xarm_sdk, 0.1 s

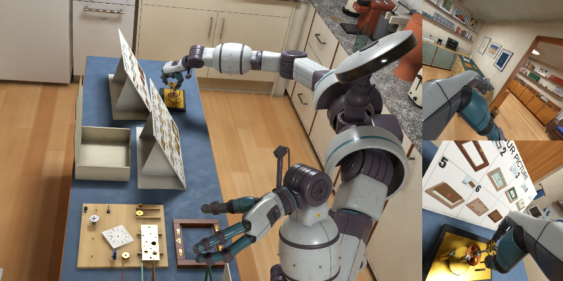R 683 -831 90, -6 -33 -94, 97 -26 3, 21, tips 22 30 153, 22 87 155, 9 56 79. L 470 636 610, 90 3 -44, -2 -99 -11, 119, tips 21 14 152, 30 -130 154, 6 -130 154. Base. Camera 520 1418 1396, -3 -81 -58, -99 -7 15
right.set_servo_cartesian([683.0, -830.6, 90.3, 178.1, 19.4, 74.5])
right.set_gripper_position(150)
right.move_thumb(21.7, 30.2, 153.4)
right.move_index(22.1, 87.4, 155.1)
right.move_middle(8.7, 55.9, 79.1)
left.set_servo_cartesian([469.7, 635.6, 609.5, -165.6, -63.1, -14.0])
left.set_gripper_position(850)
left.move_thumb(21.4, 13.5, 151.9)
left.move_index(29.9, -129.6, 153.6)
left.move_middle(5.7, -130.1, 154.5)
base.move(0.0, 0.0, 0.0)

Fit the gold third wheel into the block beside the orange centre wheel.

right.set_servo_cartesian([683.4, -831.7, 88.6, 178.1, 19.5, 74.5])
right.set_gripper_position(43)
right.move_thumb(21.9, 37.2, 152.3)
right.move_index(23.5, 80.8, 153.9)
right.move_middle(8.8, 55.1, 79.7)
left.set_servo_cartesian([469.7, 635.7, 609.5, -165.6, -63.1, -14.0])
